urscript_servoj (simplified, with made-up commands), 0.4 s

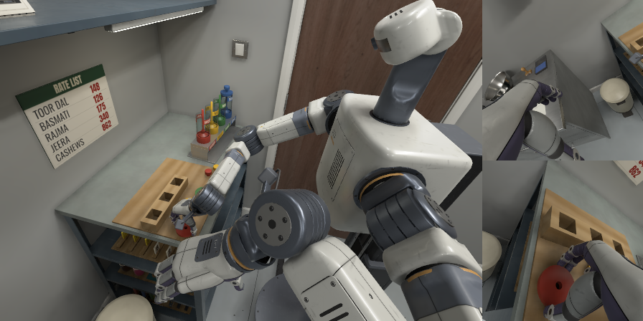R joints 56 12 -83 89 21 -98 103, 545 -12 877, 0 0 -100, 87 -50 0, 62, tips 15 4 125, 24 81 126, 7 81 126, -10 40 66, -21 39 59. L joints 121 88 -97 140 -100 82 -127, 400 310 1185, 0 0 -100, -100 0 0, 96, tips 15 12 123, 21 -106 124, 4 -106 125, -13 -107 122, -28 -104 102. Torso joints 779. Base. Camera 350 499 1589, 2 -79 -61, -99 -9 7
right: servoj([0.9786, 0.2114, -1.4561, 1.5515, 0.3696, -1.7061, 1.7982])
right: rq_move(91)
right: set_thumb([0.015, 0.004, 0.125])
right: set_index([0.024, 0.081, 0.126])
right: set_middle([0.007, 0.081, 0.126])
right: set_ring([-0.010, 0.040, 0.066])
right: set_little([-0.021, 0.039, 0.059])
left: servoj([2.1132, 1.5321, -1.6957, 2.4355, -1.7485, 1.4269, -2.2237])
left: rq_move(0)
left: set_thumb([0.015, 0.012, 0.123])
left: set_index([0.021, -0.106, 0.124])
left: set_middle([0.004, -0.106, 0.125])
left: set_ring([-0.013, -0.107, 0.122])
left: set_little([-0.028, -0.104, 0.102])
set_torso([0.779])
set_base([0.000, 0.000, 0.0000])

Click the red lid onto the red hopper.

right: servoj([0.9974, 0.2169, -1.4339, 1.5831, 0.3863, -1.7422, 1.7842])
right: rq_move(139)
right: set_thumb([0.016, 0.033, 0.122])
right: set_index([0.023, 0.068, 0.124])
right: set_middle([0.006, 0.068, 0.122])
right: set_ring([-0.010, 0.040, 0.063])
right: set_little([-0.021, 0.039, 0.057])
set_base([0.000, 0.000, -0.0002])
